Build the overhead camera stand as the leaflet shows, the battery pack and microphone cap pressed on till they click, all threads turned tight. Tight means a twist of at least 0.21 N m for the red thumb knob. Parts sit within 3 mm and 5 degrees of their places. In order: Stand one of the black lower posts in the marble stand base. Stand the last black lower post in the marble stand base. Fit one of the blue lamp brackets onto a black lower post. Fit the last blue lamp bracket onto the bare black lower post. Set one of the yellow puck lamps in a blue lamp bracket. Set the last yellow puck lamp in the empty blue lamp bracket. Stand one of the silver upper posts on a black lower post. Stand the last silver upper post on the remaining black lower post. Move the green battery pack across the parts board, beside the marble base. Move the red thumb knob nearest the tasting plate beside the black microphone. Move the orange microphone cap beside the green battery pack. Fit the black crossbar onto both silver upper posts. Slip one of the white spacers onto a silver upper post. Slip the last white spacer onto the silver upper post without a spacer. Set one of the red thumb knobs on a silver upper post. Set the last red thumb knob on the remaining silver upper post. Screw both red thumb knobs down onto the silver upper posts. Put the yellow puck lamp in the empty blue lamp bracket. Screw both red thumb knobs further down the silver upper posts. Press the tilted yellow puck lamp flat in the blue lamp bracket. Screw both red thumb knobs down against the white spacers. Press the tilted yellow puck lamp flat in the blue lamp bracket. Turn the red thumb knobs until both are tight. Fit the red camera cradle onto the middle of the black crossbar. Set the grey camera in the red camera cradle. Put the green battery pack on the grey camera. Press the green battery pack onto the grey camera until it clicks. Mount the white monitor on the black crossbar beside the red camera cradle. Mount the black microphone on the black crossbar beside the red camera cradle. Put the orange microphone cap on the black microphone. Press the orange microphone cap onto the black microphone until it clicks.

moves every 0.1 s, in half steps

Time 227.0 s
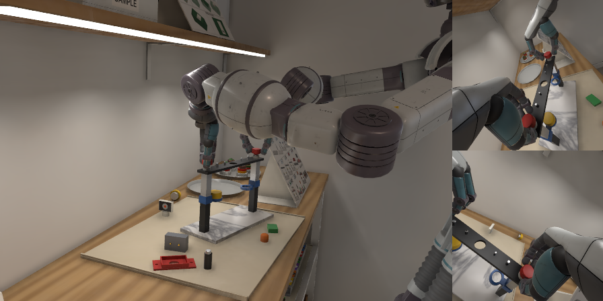C511 R527567604501600500416501555030t521533653i534582654m509583653e596519696 L486566553499600500502500400032t522468653i534416654m509416654e567533458

R498504500t501499501i500502501m500501501 L500502500t500501500m500499500
Ri500502501m500501501 Li500499500
R500502500t500499500
Rm500501500 Lt500501500
hold
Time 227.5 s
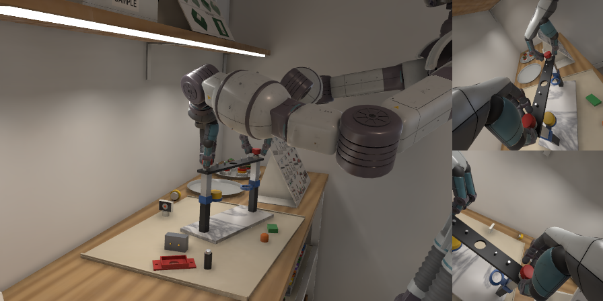C511 R527567604501600500416501555033t521531653i534585655m509585654e596519696 L486566553499600500502500400034t522469653i534415654m509415654e567533458

Rt500497500i500502500m500503500 Lt500504500i500497500m500496500
Rt500495500i500505500m500505500 Lt500505500i500495500m500495500
hold
hold
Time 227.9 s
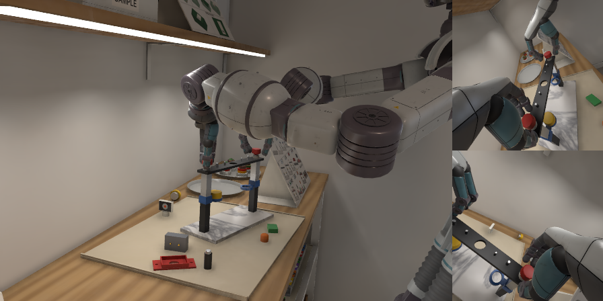C511 R527567604501600500416501555043t521527653i534590655m509590654e596519696 L486566553499600500502500400043t522473653i534410654m509410654e567533458

Lt500501500
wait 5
R501494504500498500500 L500494500
R504486511500496500500 L500480500
R509478526500494500500 L509462497
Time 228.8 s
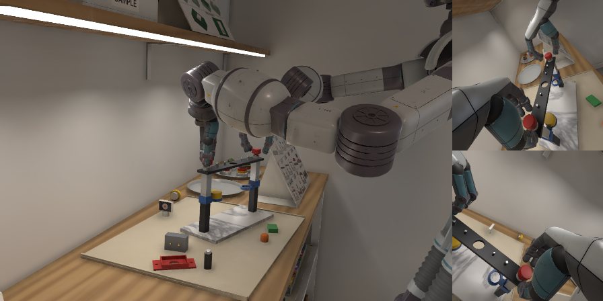C511 R528565605501600500415501553043t521526653i534590655m509590654e596519697 L486563553499600500502500400044t521474653i534410654m509410654e567532458

R516474546500490500500 L521452494
R522474567500484500500 L530458489
R528476582498480500500e572476584 L533476488
R529480585498480500500e578474585 L526492492
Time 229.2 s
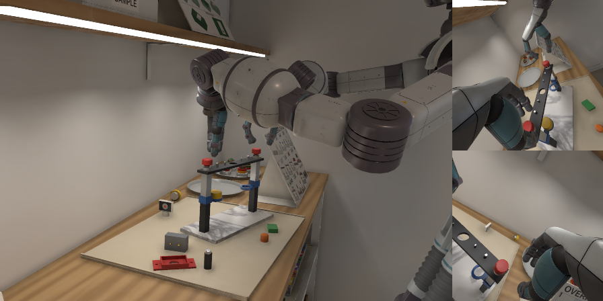C511 R532560620501600500409501542043t521526653i534590655m509590654e607515710 L492556551499600500502500400044t521474653i534410654m509410654e569529453

R525482578500480500500 L513500496
R520488560500484500500
R513490543500490500500
R508494526500494500500
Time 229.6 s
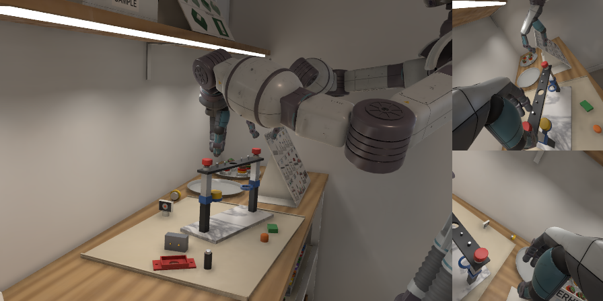C511 R536558632500600500406500533043t521526653i534590655m509590654e620512722 L493556551499600500502500400044t521474653i534410654m509410654e570529452

hold
hold
hold
hold
R500500502 Lt500502500i500498501
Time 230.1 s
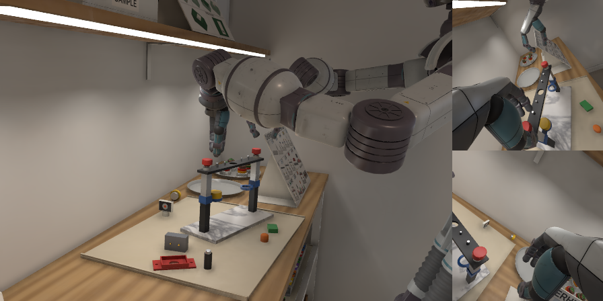C511 R536558632500600500405500532043t521526653i534590655m509590654e622512723 L493556551499600500502500400044t521474653i534410654m509410654e570529452

Lt500510502i498488503m499510496
Lt500523502i495474502m498530473
Lt500533499i493468498m499532454
Lt500529497i490474496m499519454
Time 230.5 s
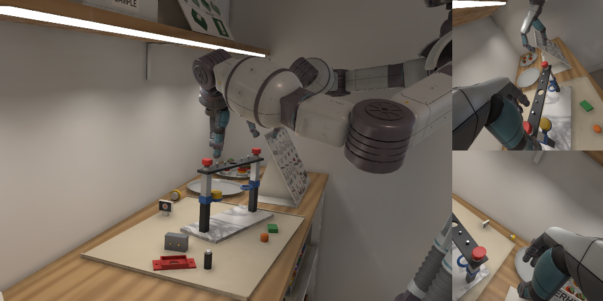C511 R537557632500600500405500532043t521526653i534590655m509590654e622512724 L493556551499600500502500400064t521496655i529384657m507439626e570529452

Lm501506469
Lm501501486
Lm501501493
hold
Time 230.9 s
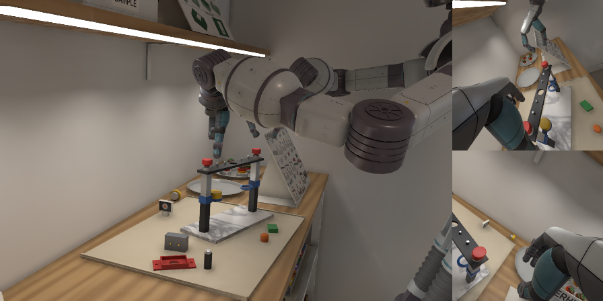C511 R536558632500600500405500532043t521526653i534590655m509590654e622512724 L493556551499600500502500400086t521513652i522371652m508445595e570529452

hold
hold
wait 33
Le499486496
Le498468489
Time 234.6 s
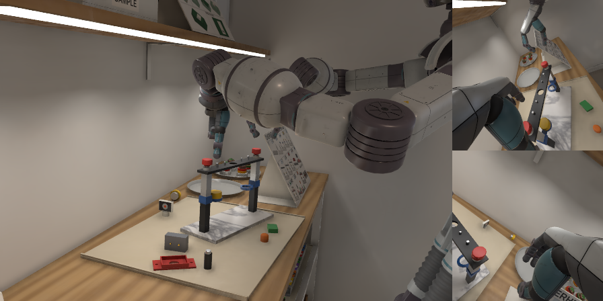C511 R536558632500600500405500532043t521526653i534590655m509590654e622512724 L493557551499600500502500400086t521514652i522371652m509445593e570528452

Le497456485
L500500500e497454485
Le496456487
Le498456487
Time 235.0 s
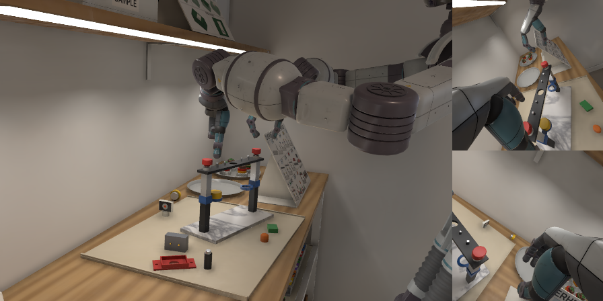C511 R537558632500600500405500532043t521526653i534590655m509590654e622512724 L493556551499600500502500400086t521514652i522371652m509445593e569519449

Le498458489
L500498500500502500500e497460491
Le497460493
Le499460494
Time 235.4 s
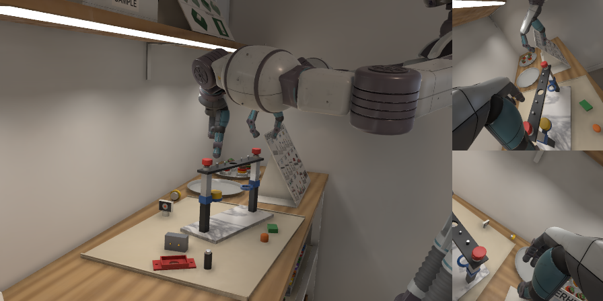C511 R537558632501600500405500532043t521526653i534590655m509590654e622512724 L493556551499600500502500400086t521514652i522371652m509445593e568510447

Le499462494
Le499464496
Le499464496
Le501462496
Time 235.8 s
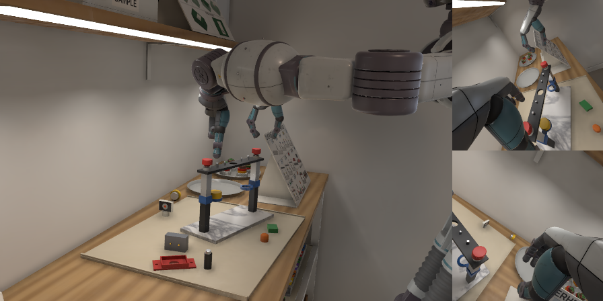C511 R536557632500600500405500532043t521526653i534590655m509590654e622512724 L493556551499600500502500400086t521514652i522371652m509445593e568502446

Le500464498
Le498464500
Le498464500
Le498464502
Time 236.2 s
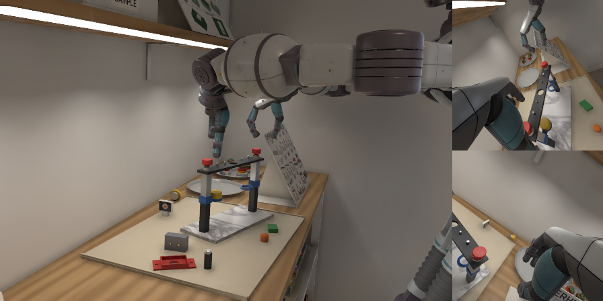C511 R537558632501600500405501532043t521526653i534590655m509590654e622512724 L493557551500600500502500400086t521514652i522371652m509445593e568495446

Le500462502
Le499462504
Le499464504
Le499468504
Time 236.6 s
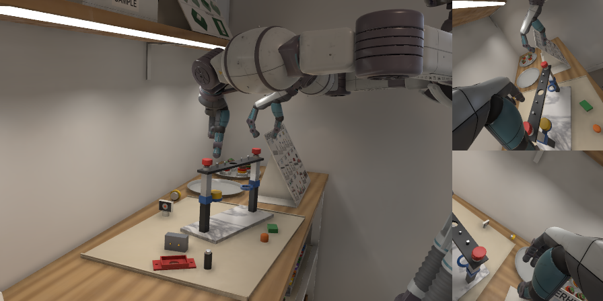C511 R537557632500600500405500532043t521526653i534590655m509590654e622511723 L493556551499600500502500400086t521514652i522371652m509445593e567487447

hold
L500500500
hold
hold
hold
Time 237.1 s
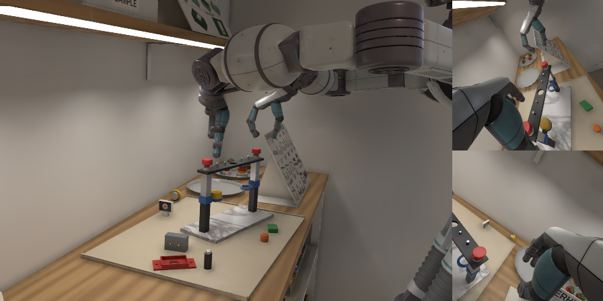C511 R536558632500600500405500532043t521526653i534590655m509590654e622511723 L493556551499600500502500400086t521514652i522371652m509445593e567485447

hold
hold
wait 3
L500484500t500495501i499507502
L497468506500496500500t500491501i499512502
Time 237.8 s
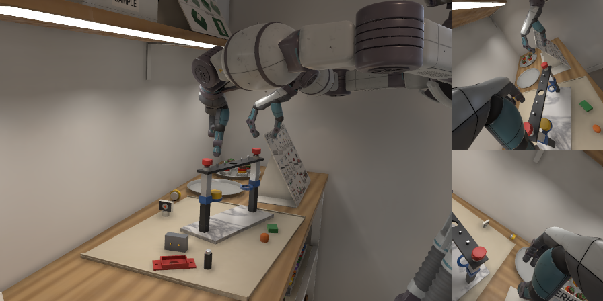C511 R536558632501600500405500532043t521526653i534590655m509590654e622511723 L493554551500600500502500400081t521511653i521374654m509445593e567484447

L487466528500488500500t500489501i500514502
L478480553502478500500t500489500i500512500
L470508574502468498500t500490500i500511500e469482539
L464534585504462499500t500490500i500510500e462484550
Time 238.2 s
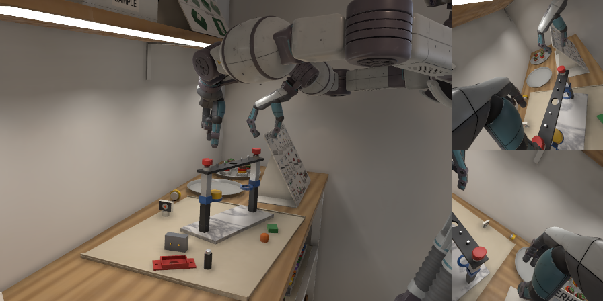C511 R537558632501600500405500532043t521526653i534590655m509590654e622512723 L488553563501600502520501402058t522497653i521391655m509445593e563481452

L461550591504460499500t500489500i500510500e459492558
R498496500 L461554591506460501500t500489500i500511500e458492564
L466562587504460499500t500489500i500511500e457490571
L466562587504460501500t500489500i500505500e455484581
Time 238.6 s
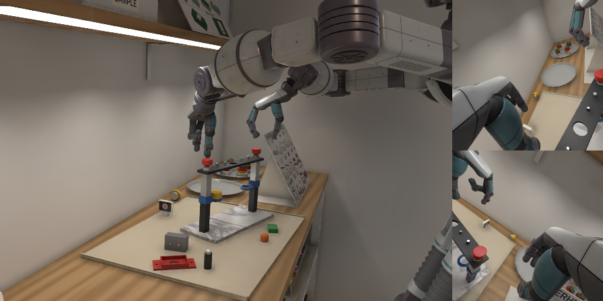C511 R537558632501600500405501532043t521526653i534590655m509590654e622512723 L480564581502600505548503412038t522483653i521405655m509445593e554480466

L461556591506460501500t500490500i500505500e457478592
L463560591506460501500t500501500m500500499e459494594
L464560589506460501500t500498499i501508499m500500497e461514593
L466564589504460501500t500499500i500501500m500501500e462526595
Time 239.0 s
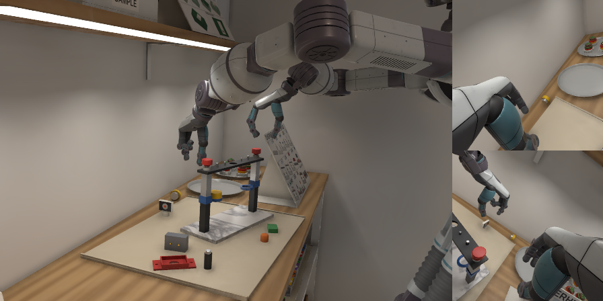C511 R537558632501600500405501532043t521526653i534590655m509590654e622511723 L472576600502600509571505429030t521478653i522411654m509445591e545479486

L464562589504460501500t500499500i500501500m500500501e466534599
L461558591504460503500t500495500i500504500m500500499e472542601
L461558591504460503500t500498500i500499500m500500501e476554601
L463562591504460501500m500500501e481564604
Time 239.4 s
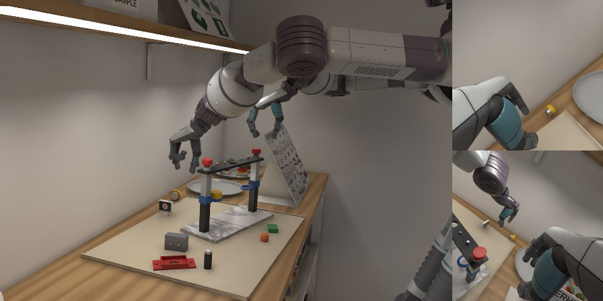C511 R537558632501600500405501532043t521526653i534590655m509590654e622512723 L464589619501599511588505452027t521475653i522411654m509446592e539487507

L464564589506460501500e488568610
L464562587506460503500e496566613
L470566578504464503500e502566610
L478568565502470500500e507566599
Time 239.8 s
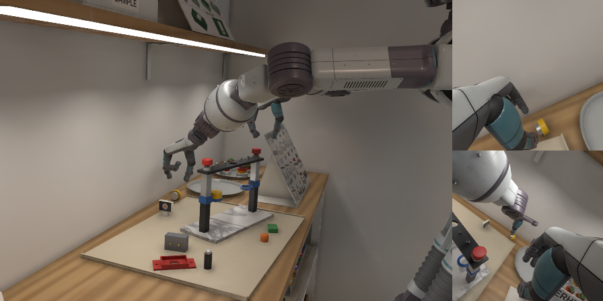C511 R537558632501600500405501532043t521526653i534590655m509590654e622512723 L457602636498599514597505477028t521475653i522409654m509446593e537501530

L482554542502482502500e508550569
L491540519502490502500
L497524504
L500510500
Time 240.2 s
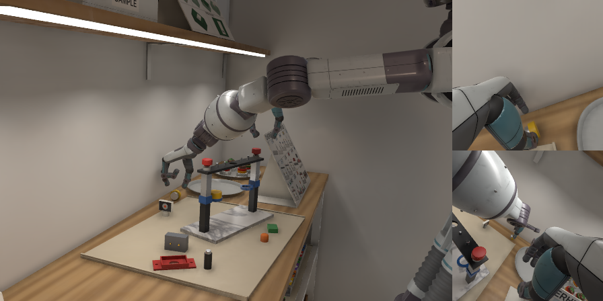C511 R536558632500600500405500532043t521526653i534590655m509590654e622512724 L455609640497599515599505484028t521475653i522409654m509446593e539509540

hold
hold
L500512500
L500524498
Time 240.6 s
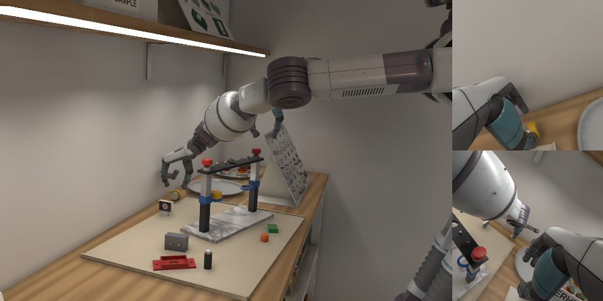C511 R537558632500600500405500532043t521526653i534590655m509590654e622512723 L455611640497599515598506484028t521475653i522409654m509446593e539509540

L503534496498502500500
L503536496t500499500i500501500
L500532498t500496500i500504500
L500524500
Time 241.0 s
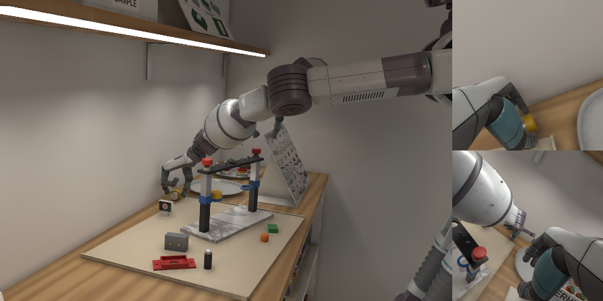C511 R536558632500600500405500532043t521526653i534590655m509590654e622512724 L455618640497599514598505483025t522473653i522411655m509446593e540514542

L502514502t500496500i501504500e503504509
Lt500497500i501504500
Lt500497500i500504500
Lt500497500i500504500
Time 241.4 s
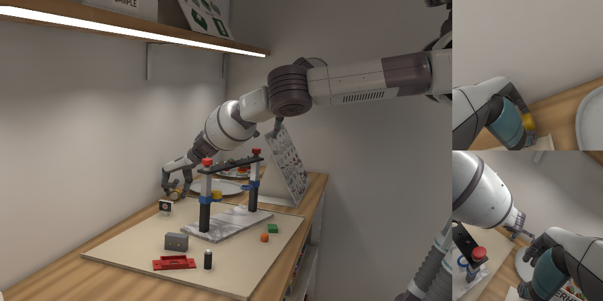C511 R537558632500600500405500532043t521526653i534590655m509590654e622512723 L455619640497599514598506483020t521470653i523414655m509446593e540515543

Li500503500m500500499
L498500498t501493499i501507499m500500496
L498488500t501489498i502511498
L500474500m500500496
L500464500t500487497i501512497m500500496
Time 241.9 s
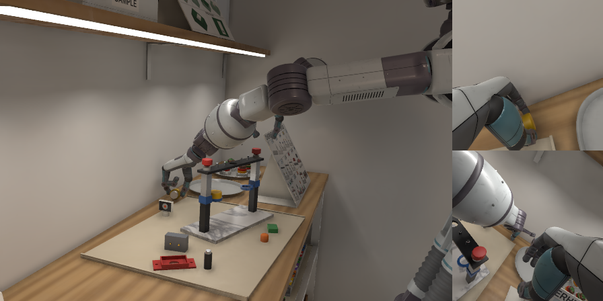C511 R536558632501600500405500532043t521526653i534590655m509590654e622512724 L455616640497599514598506483019t522469653i523416655m509446589e540513542

L500464500i501512497m500500496
L500476500m500500496
Lm500500496
hold
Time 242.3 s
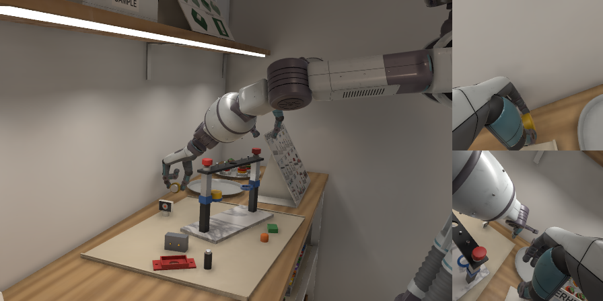C511 R537557632500600500405500532043t521526653i534590655m509590654e622512723 L455611640497599514598506483018t521469653i523416655m509445584e539510540

Lt502488498m500500496
hold
hold
Lm500499498
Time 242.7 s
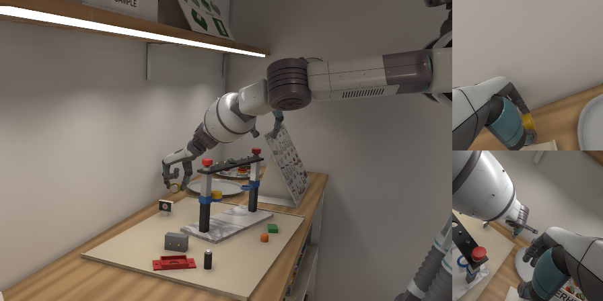C511 R536558632500600500405500532043t521526653i534590655m509590654e622512723 L455611640497599514598506483018t521469653i523416655m509445580e539510540

L500498500
hold
hold
hold
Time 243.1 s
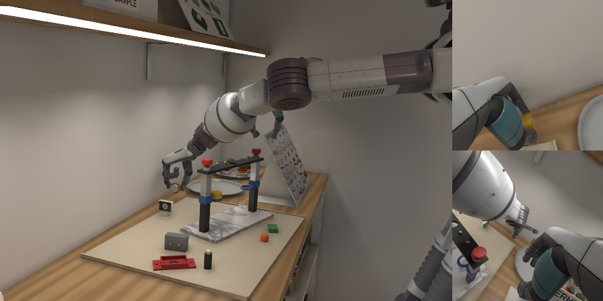C511 R536558632500600500405500532043t521526653i534590655m509590654e622512723 L455611640497599514598505483019t521469653i523416655m509444578e539510540

L500484500e496484497
L501468494e494472487
L497450473500504500500e493462460
L494448446500510500500e492458433
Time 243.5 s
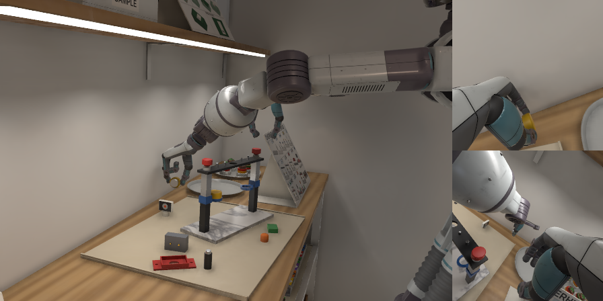C511 R536557633500600500405500532043t521526653i534590655m509590654e622512724 L455604636497599514598506481019t521469653i523416655m509444578e538505536

L489456417502516498500e494460409
L488476396502520498500e498470398
L486488386500520498500e505478395
L488498386500522498500e508484402
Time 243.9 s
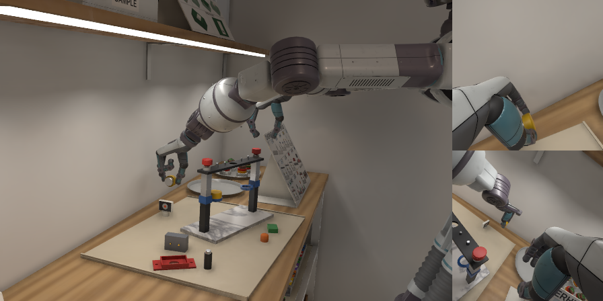C511 R536558632500600500405500532043t521526653i534590655m509590654e622512723 L453599615499599515595506468019t521469653i523416655m509444578e538498516

L486500386501522496500e511486406
L486500386502522498500e514488413
L486500386502522498500
L488500386500520498500
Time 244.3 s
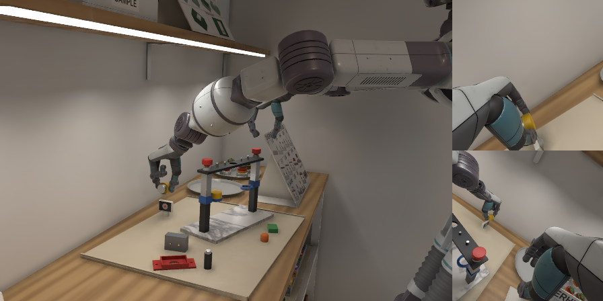C511 R536557632500600500405500532043t521526653i534590655m509590654e622512724 L450598591502599516588506453019t521469653i523416655m509444578e541496498

L488502386501520496500
L488502386503522496500
L486500386502522498500
L488502386502522498500e533548433
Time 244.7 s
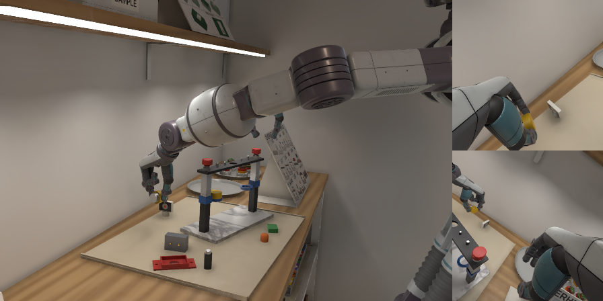C511 R536558632500600500405500532043t521526653i534590655m509590654e622512724 L448599567505599516580505441019t521469653i523416655m509444578e547504480

L488502388502522498500e530542445
L488500388500522498500
L488504388500522498500
L485504390502522500500
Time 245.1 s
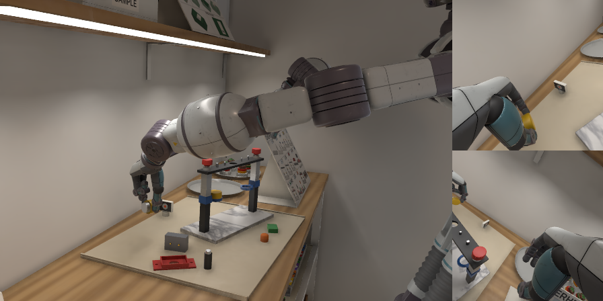C511 R537557632500600500405500532043t521526653i534590655m509590654e622512724 L445599543508598516570505429019t521469653i523416655m509444578e553512470

L487518390502520500500e512532492
L490532399500520498500e503532509
L492548421500516498500e496538524
L495568446498510498500e494544533
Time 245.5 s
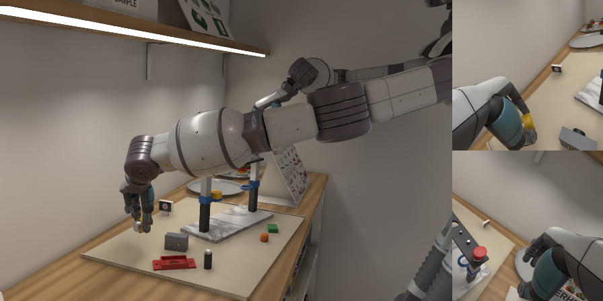C511 R537558632501600500405501532043t521526653i534590655m509590654e622512723 L444607524511598516560506421019t521469653i523416655m509444578e554520470

L496558475498504500500
L499542492
L500524498
L500508500
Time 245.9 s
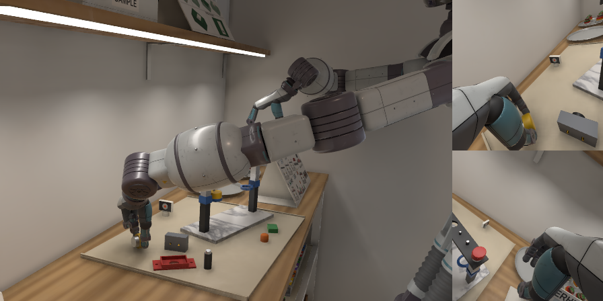C511 R536558632500600500405500532043t521526653i534590655m509590654e622512724 L443614521511598515560505420019t521469653i523416655m509444578e554526475

hold
hold
hold
hold
L500502500
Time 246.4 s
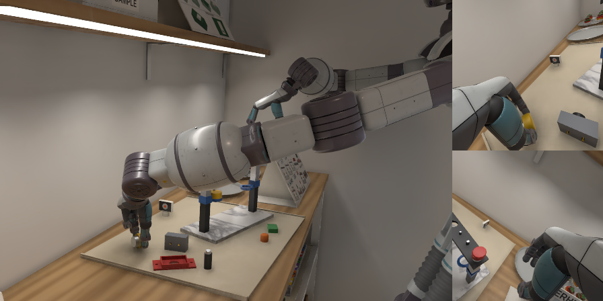C511 R536558632501600500405500532043t521526653i534590655m509590654e622512724 L443614522511598514560505420019t521469653i523416655m509444578e554526475

hold
L500506500
L500510500t500491498i501509498
L500510500t500497499i500503499
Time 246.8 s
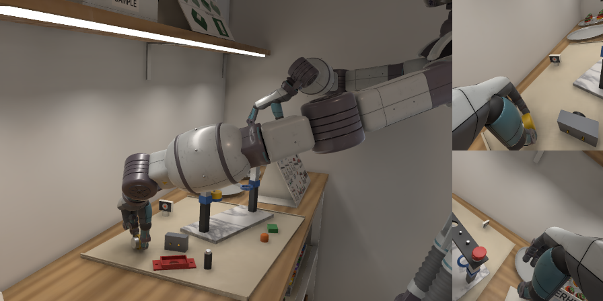C511 R537558632500600500405500532043t521526653i534590655m509590654e622512724 L443616522511598514560505420019t521469653i523416655m509444578e553527476

L500506500t500501500i500499500
hold
Lt500501500i500499500
Li500499500
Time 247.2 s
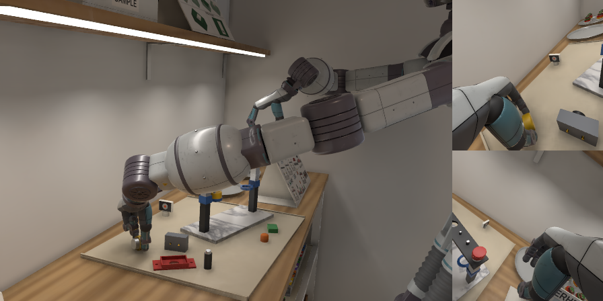C511 R537558632500600500405500532043t521526653i534590655m509590654e622512724 L443616522511598514560505420022t521471653i522414655m509444578e553527476

L500500500t500503500i499497500
L500490500497500504500t500507500i499494500m500501504
L502480500493500507500i499494500m500501507
L504474503487500514500t500504500m500500507
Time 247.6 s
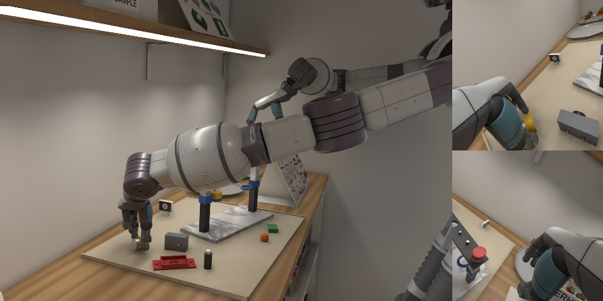C511 R536558632501600500405500532043t521526653i534590655m509590654e622512724 L443615521509599512560504420030t521476653i522408655m509446582e554525473

L505476505482502519500t500501500m500500508
L507478505479502525500m500500507e517450450
L507480507477500526500m500500506
L507482505477500526500
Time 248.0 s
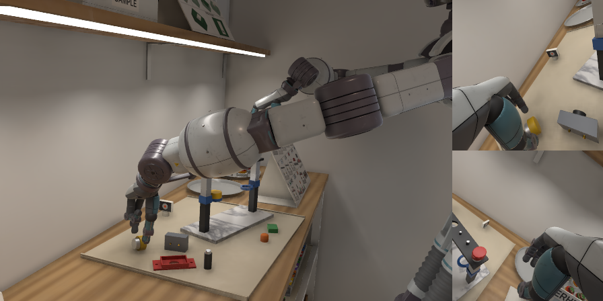C511 R536557632500600500405500532043t521526653i534590655m509590654e622511723 L444610522492600497559502419031t521478653i521407655m509446591e557515463

L507488505480500523500t500501500i500499500
L503492505485500518500
L501492504490502512500
hold
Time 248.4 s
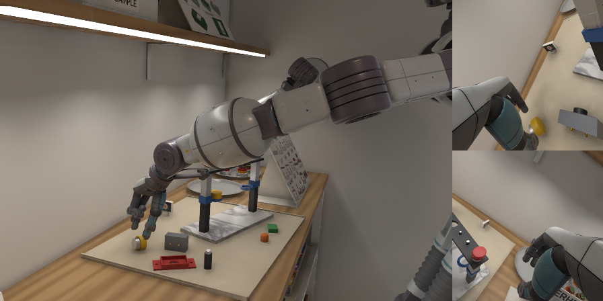C511 R537558632500600500405500532043t521526653i534590655m509590654e622512723 L444608523479597485558500419033t521478653i521406655m509445593e558508460

L500500500500500502500
hold
hold
L500510500500502500500
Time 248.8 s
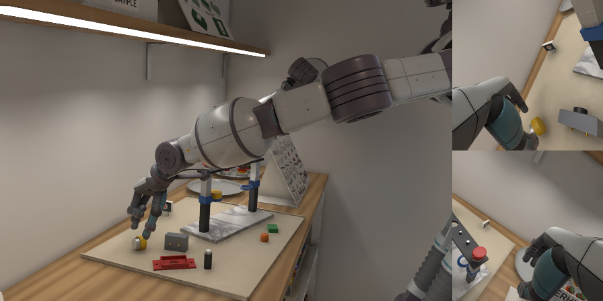C511 R536558632500600500405500532043t521526653i534590655m509590654e622512723 L444608522478596485558501419033t521478653i521406655m509445593e559508459

L502522498
L502532498500502500500
L500532500500502500500t500498500i500503500
L500530500t501495500i501506500
